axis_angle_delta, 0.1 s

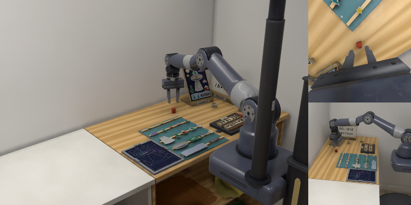R 704 -129 71, -7 3 -100, 43 90 0, 35. Base. Camera -676 1090 844, 72 -57 -39, -62 -78 -1

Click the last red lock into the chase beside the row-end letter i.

position: 0.0 -0.1 -0.1; rotation: 0.42 0.01 -0.91 0.1
base: 0.0 0.0 0.0
